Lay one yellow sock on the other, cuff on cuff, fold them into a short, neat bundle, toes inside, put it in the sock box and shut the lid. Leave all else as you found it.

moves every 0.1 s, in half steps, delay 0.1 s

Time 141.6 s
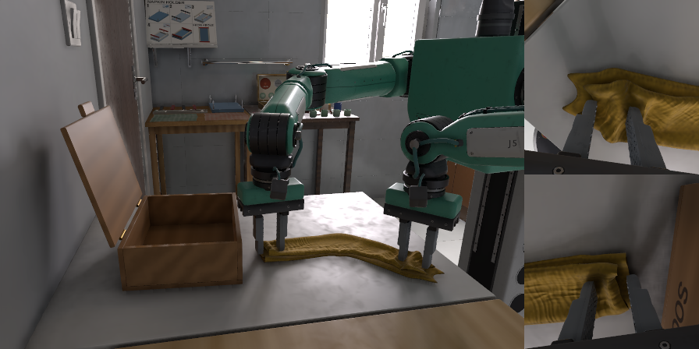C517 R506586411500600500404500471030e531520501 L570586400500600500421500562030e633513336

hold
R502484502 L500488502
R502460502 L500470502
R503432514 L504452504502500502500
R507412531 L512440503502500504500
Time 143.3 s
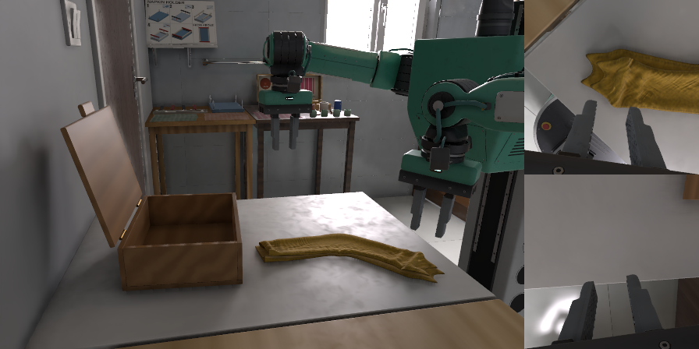C517 R516550469499600499404499471030e518499560 L573571401496600503421495562030e641510334

R508488545
R504494522
hold
hold
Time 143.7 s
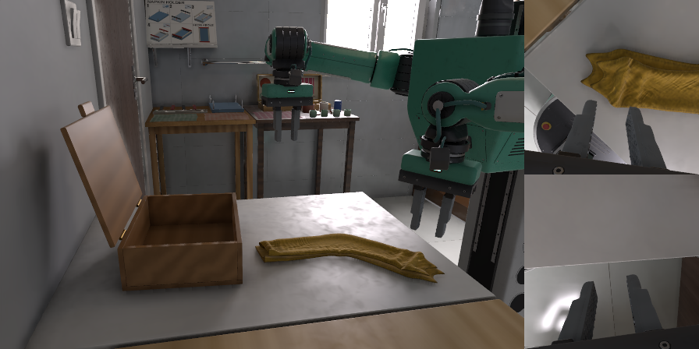C517 R517548477499600500404499471030e519498570 L573571401496600503421495562030e641510334

hold
hold
L500500500500500500520
L498514496
L495530490500502500500
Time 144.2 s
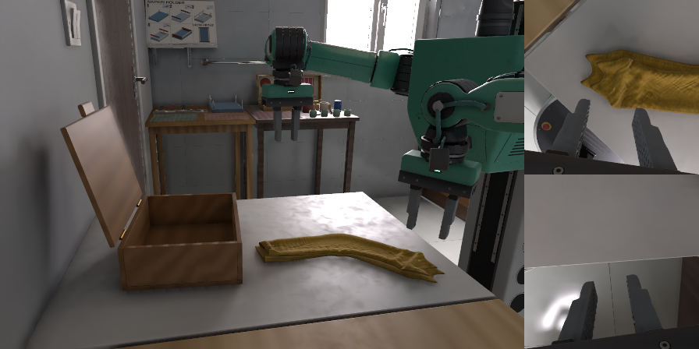C517 R517548477500600500404500471030e519498570 L573573400496600503421495562050e641510334

L493544487500504502500
L492550485500506502500
L497548490500504500500
L500542498
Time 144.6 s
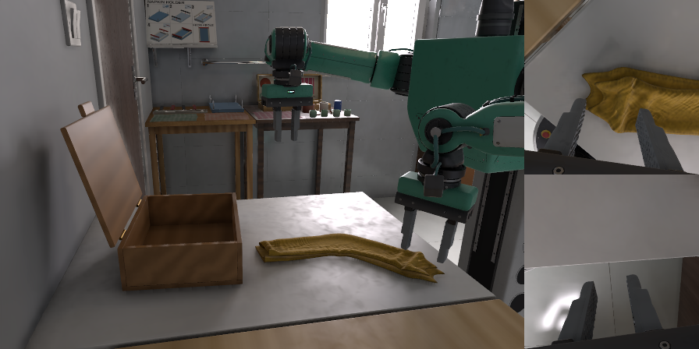C517 R517548477500600500404500471030e519498570 L571582397496600503423495564050e642513334

L500530502
L500518502
L500510502
L502506502
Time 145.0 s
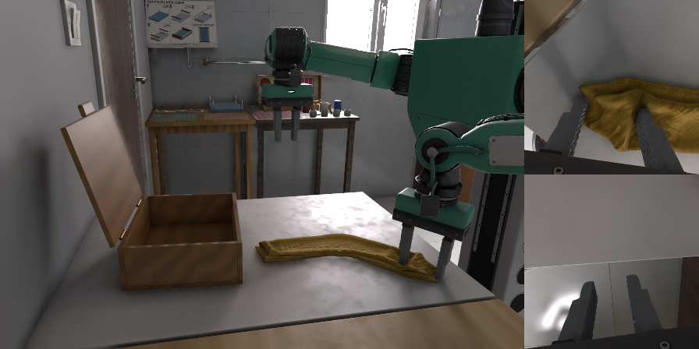C517 R517548477500600500404500471030e519498570 L571588397496600503423495564050e641516334

L502504502
hold
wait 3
L502502502500500500460
L502504502500500500460
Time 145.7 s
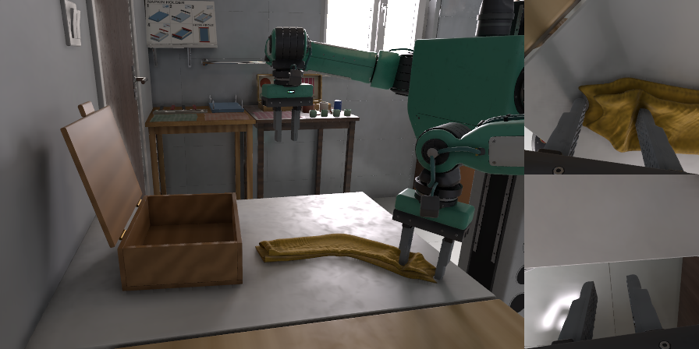C517 R517548477500600500404500471030e519498570 L571588397496600503423495564050e641516334

L502504502500500500460
L502504500500500500490
L504504500500500498495
L502504502500500498492
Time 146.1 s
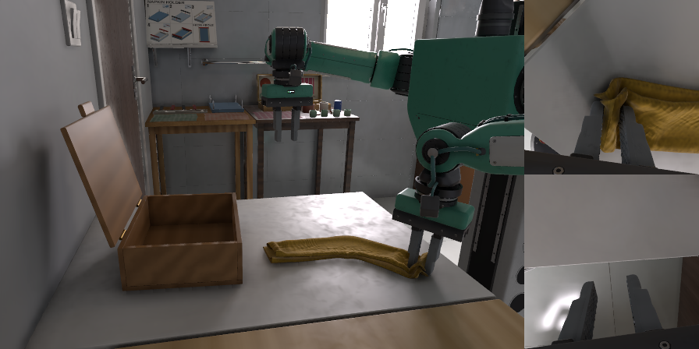C517 R517548477500600500404500471030e519498570 L571588397495600504424494564016e641516334

L502504502498500498495
hold
hold
hold
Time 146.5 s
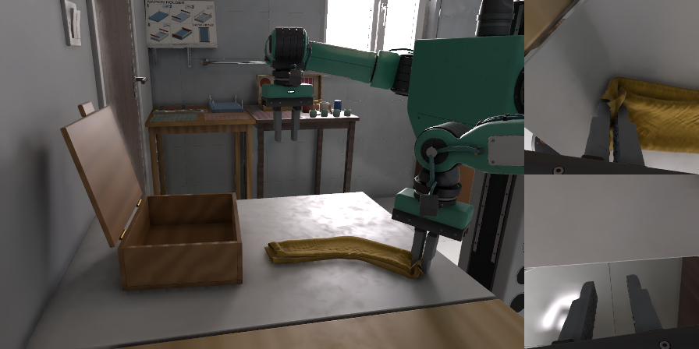C517 R517548477500600500404500471030e519498570 L571588397496600503424495564004e641516334

L498482504497494492500
L493460511494488482500
L478446522490486477500
L463444534488484477500
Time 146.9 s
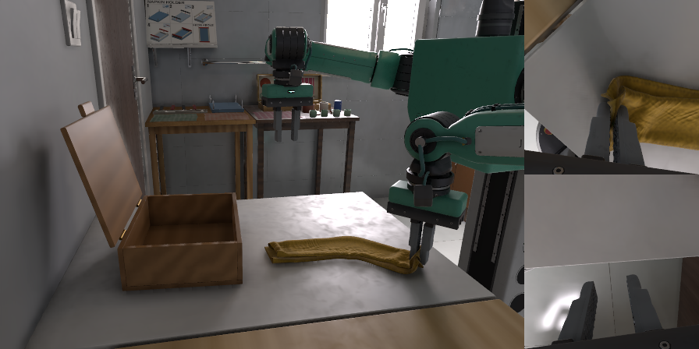C517 R517548477500600500404500471030e519498570 L570583398504600501420502560004e636514335

L452456543486484477500
L444472548486484477500e373476555
L438492542486484477500
R502500502 L435506534486484477500
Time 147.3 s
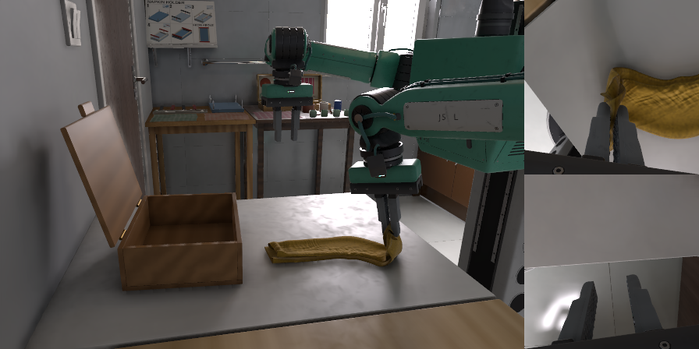C517 R517548477500600500404500471030e519498570 L559575407521597493416522549004e613509342

L440524528484484475500
L450534523482484478500
L469534513484486481500
L486526505489490487500
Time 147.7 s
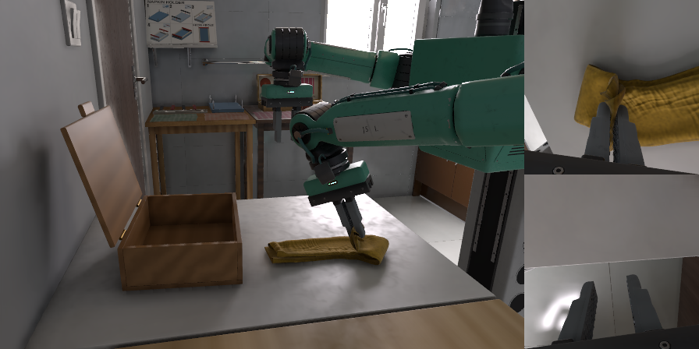C517 R517549477500600500404500471030e519498570 L546581412540591486416542536004e591511355

L498514502493494495500
hold
L502500500
hold
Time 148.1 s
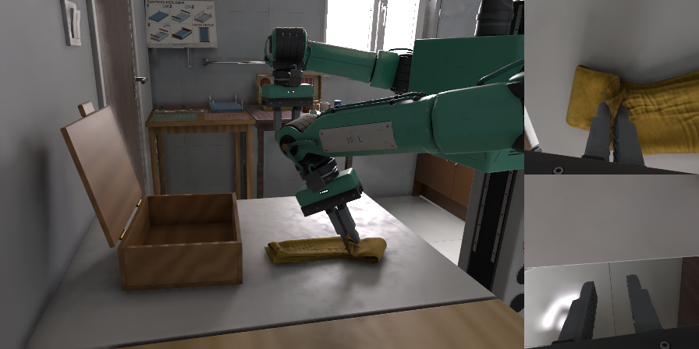C517 R517548477500600500404500471030e519498570 L545583413544588484417547531004e587513359

L502498500500500498521
hold
hold
hold
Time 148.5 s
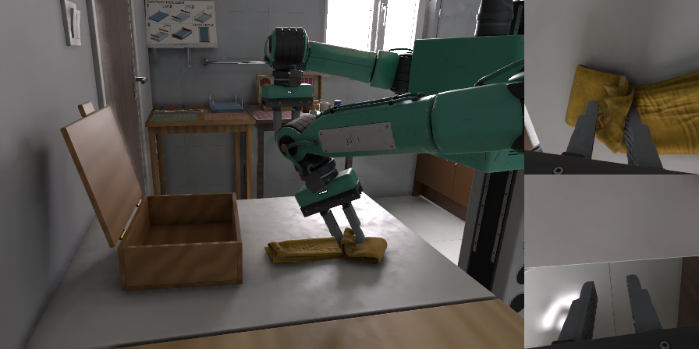C517 R517549478500600500404500471030e519498570 L545583412544588484417547531025e587513360

L498496502
L479488508498498502500
L457478514499494506500
L446460507499484514500e485478515
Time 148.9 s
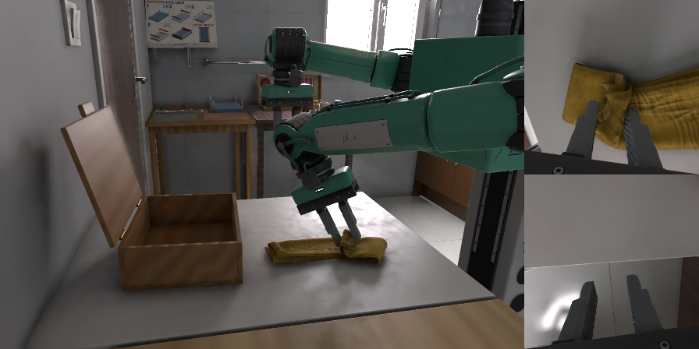C517 R517549477500600500404500471030e519498570 L542582413544588484417547530025e585512361

L445448495498472524500e500466502
L445446489497466530500
L445458491499464530500
L439472492501464528500
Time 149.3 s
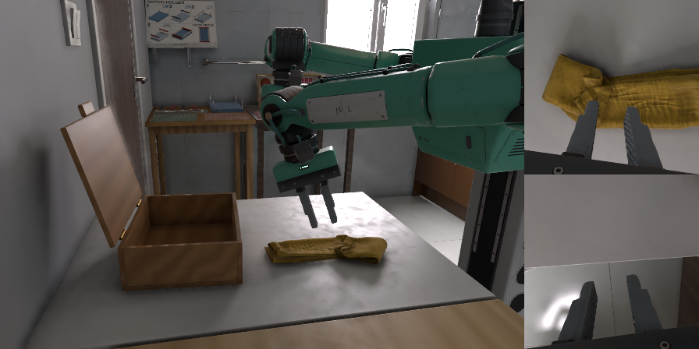C517 R517548477500600500404500471030e519498570 L530572412530595490406531511025e585507361

L435484494503466526500
L433490496504466526500
L434496498504466524500
L444498499504470520500
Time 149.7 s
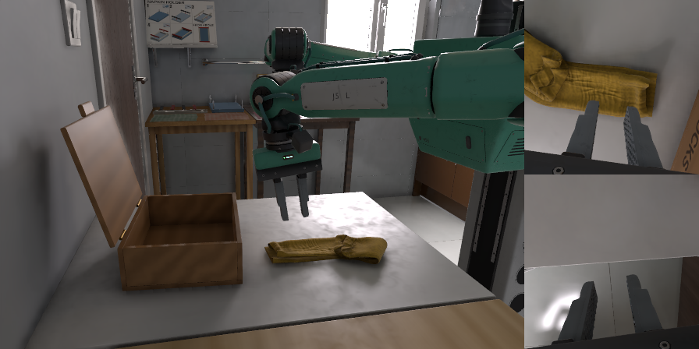C517 R517549478500600500404500471030e519498570 L516569411514599498402513486025e586506361

L460498500505478514500e493502507
L480498500503490508500
L494498501500496504500
hold
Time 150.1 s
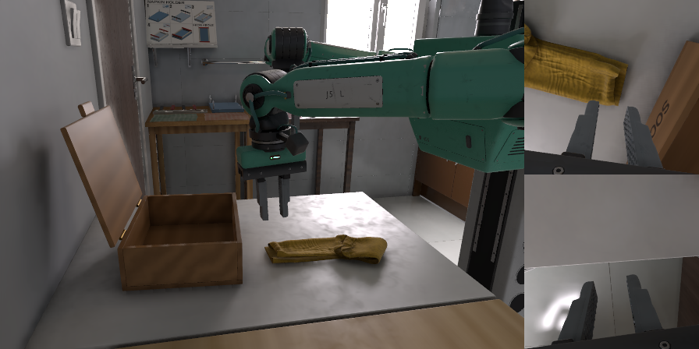C517 R517549477500600500404500471030e519498570 L508569410506600502404506473025e585506362

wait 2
L502498500
hold
L504498498
hold
L502498500
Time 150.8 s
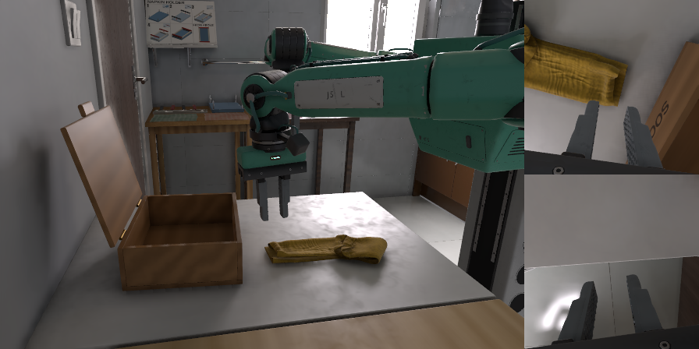C517 R517549478500600500404500471030e519498570 L508569410505600501404505473025e585506362

hold
hold
L502508500500502500514
L502528500
L504546498500504500500
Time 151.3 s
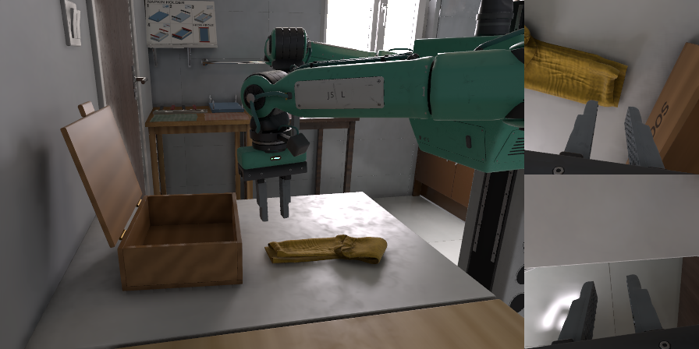C517 R517549478500600500404500471030e519498570 L508570410505600501404505473038e585506361

L504556498
L504558498
L502552500500502502500
L502540502
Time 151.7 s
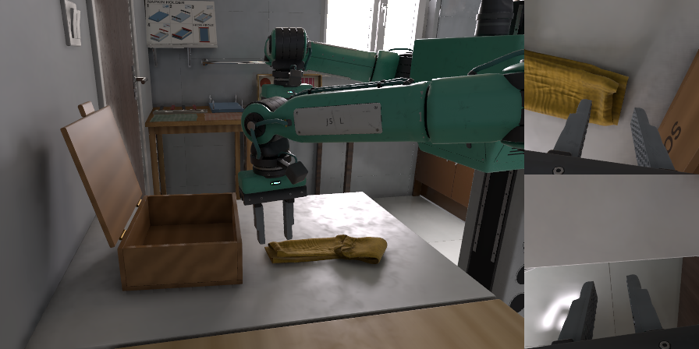C517 R517549477500600500404500471030e519498570 L509581409506600501403506475039e585512361

L502528502
L502518502
L502510500
hold
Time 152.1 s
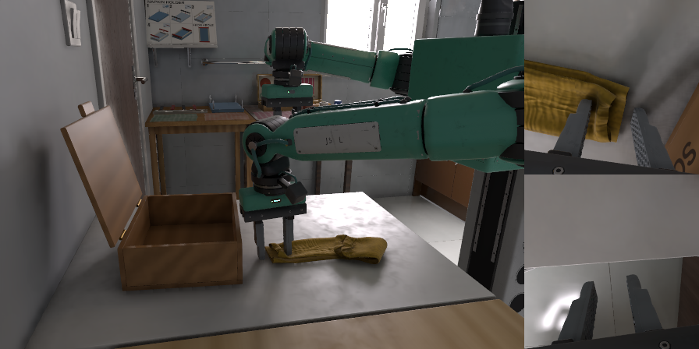C517 R517548478500600500404500471030e519498570 L509588409505600501403505476039e584516362

hold
L502506500
L502504500
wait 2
L502504500500500500460
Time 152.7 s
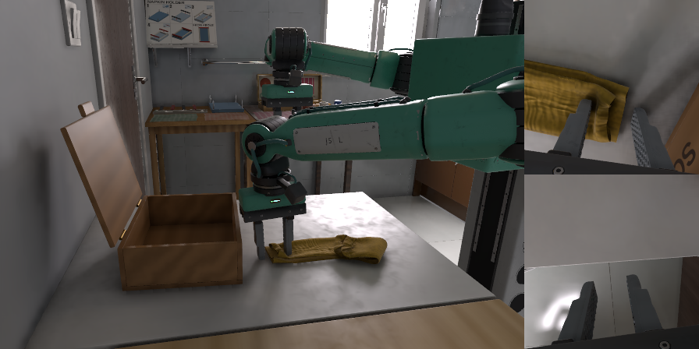C517 R517549478500600500404500471030e519498570 L509588409505600502403506476039e584516362

hold
hold
hold
hold
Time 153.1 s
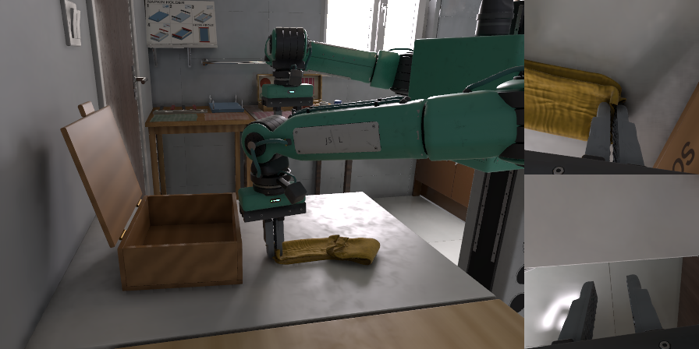C517 R517548478500600500404500471030e519498570 L509587409506600502403506476004e584516362

hold
hold
L508484501501506506500
L514460503503512512500
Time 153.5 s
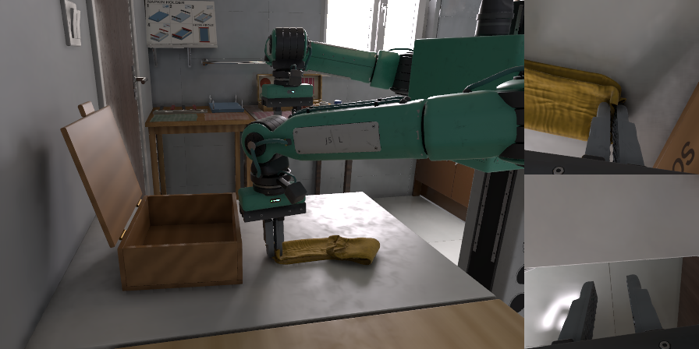C517 R517549478500600500404500471030e519498570 L509587409505600502403506476004e584516362

L527436507506518518500
L541426512506522520500
L556432515506522522500
L568446516506522520500e562478456
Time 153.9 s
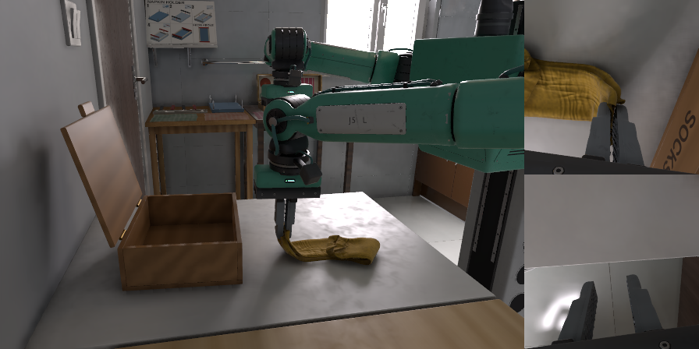C517 R517549477500600500404500471030e519498570 L514576411494600504401495488004e592512355

L576462517504520520500
L580476516504520520500
L583490502504522522500
L581502486502522522500
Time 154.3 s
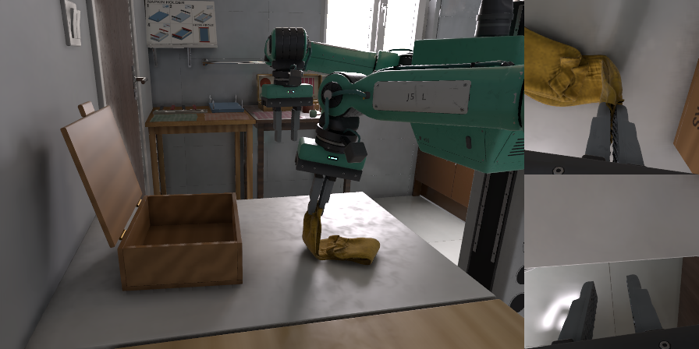C517 R517548478500600500404500471030e519498570 L531568414478597510403477504004e612510343

L576516477500524522500
L568528475500524524500
L552536479501522526500
L539538486498522524500
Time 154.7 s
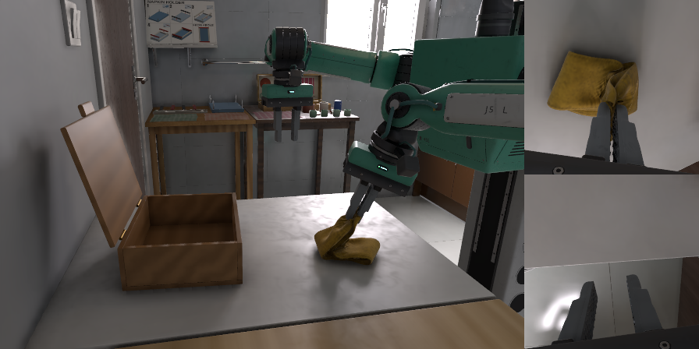C517 R517548477500600500404500471030e519498570 L545571410465593514409463519004e629513337

L524534494498518520500
L512526497497512514500e530510495
L504514500499506508500e510500499
hold
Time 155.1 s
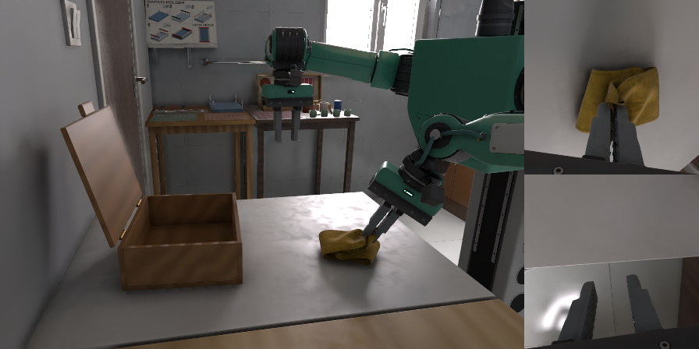C517 R517548477500600500404500471030e519498570 L551578408454587518419451530004e642518334

L502498502500500500500
hold
L500498502500500500522
L500498502
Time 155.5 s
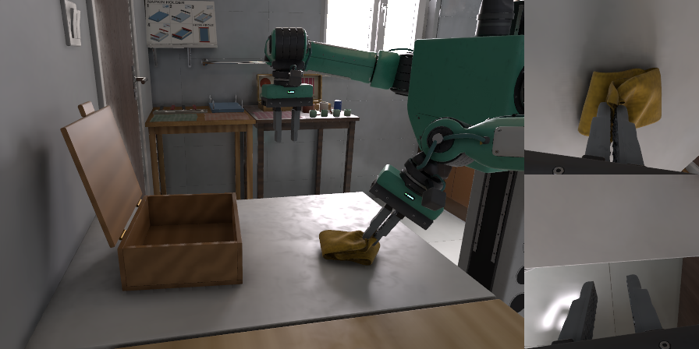C517 R517549477500600500404500471030e519498570 L551579408453587518419450531004e642517334

hold
hold
L504496502
L522488494498502500500
L537476486496506498500
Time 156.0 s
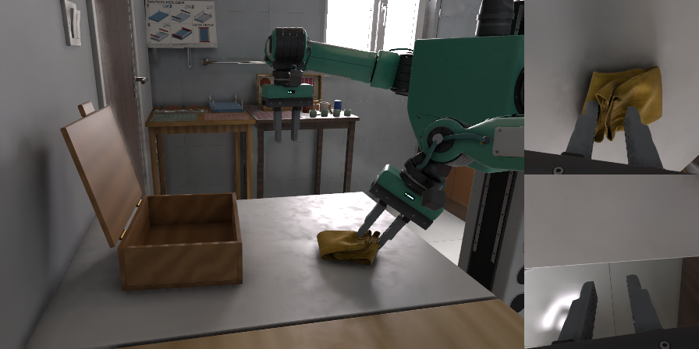C517 R517549477500600500404500471030e519498570 L551579408453586518419450531026e643517334

L533456489485522493500
L518442496475538488500
L502446502471548487500
L494458505471552489500
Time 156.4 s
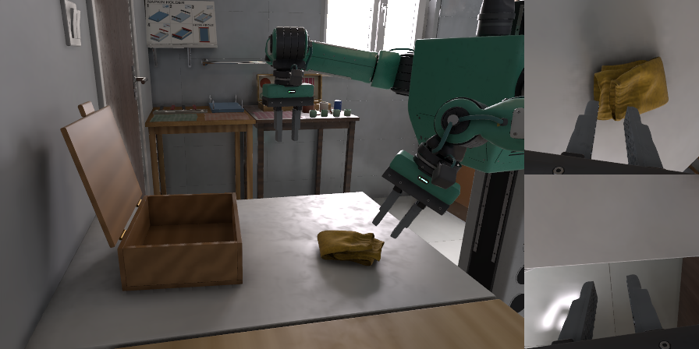C517 R517548477499600500404499471030e519498570 L557571406460590516423457547026e646514334

L492472505475552488500
L493478507477552490500e451476509
L493484507479554490500e455476508
L492486505479554490500
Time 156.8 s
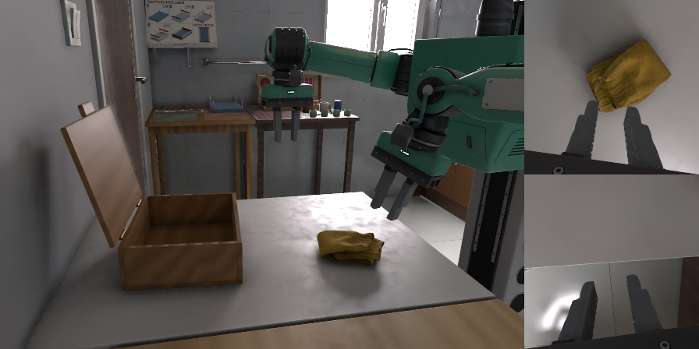C517 R517549477500600500404500471030e519498570 L555564406474596511449477583026e634507336

L490488505481554490500
L491488507485554489500
L491488507487556489500
L491488507487556489500
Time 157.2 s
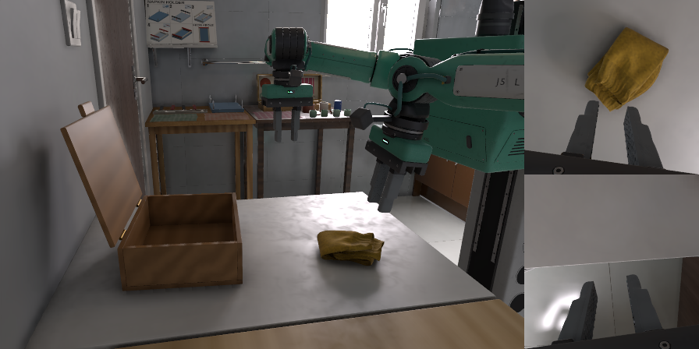C517 R517549477500600500404500471030e519498570 L553562407484599507480490597026e627505338

L491488507487556487500e454484519
L490490505489554487500e458484518
L492492505493544489500e465490515
L496492504495534490500
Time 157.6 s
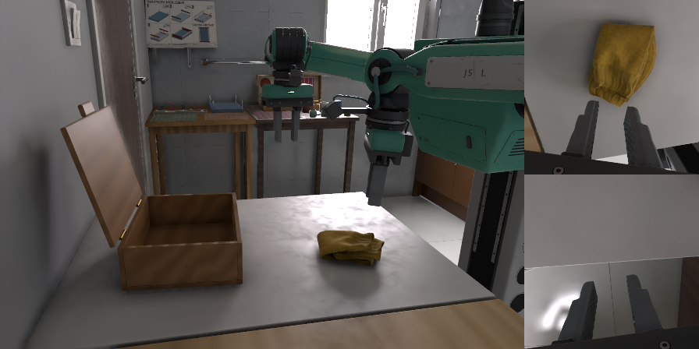C517 R517549477500600500404500471030e519498570 L551560408496600502520499598026e618502341

L498494502498520496500
hold
hold
L502502502500500500540
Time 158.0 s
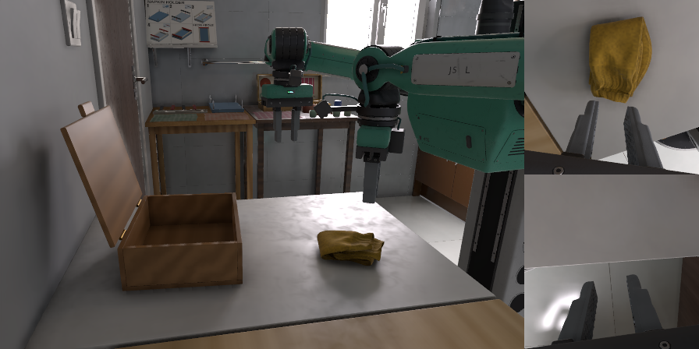C517 R517549477500600500404500471030e519498570 L550559408500600500536500593026e615502342

L497520506500500500540
L493542511500500500540
L489558511500500500540
L489564511500500500529
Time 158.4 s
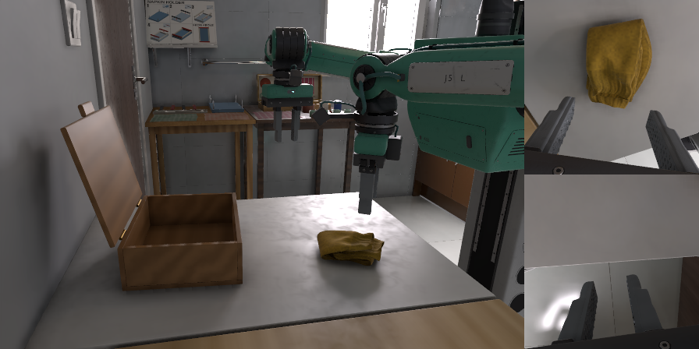C517 R517549477500600500404500471030e519498570 L549564409500600500536500593078e613504343

L491568511
L495566509
L499558506
L500552504
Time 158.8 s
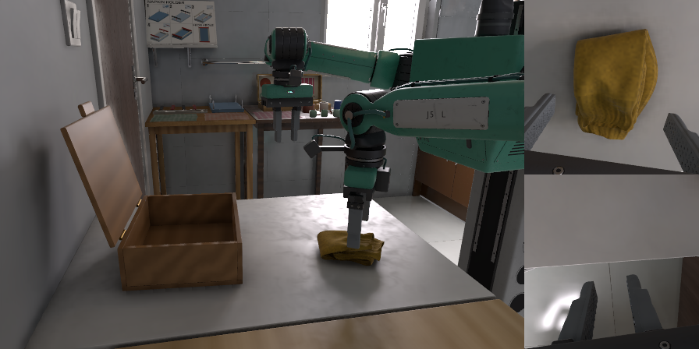C517 R517549477500600500404500471030e519498570 L547578411501600500536499593107e609511344

L500542502
L500530500
L502514500
L502504502
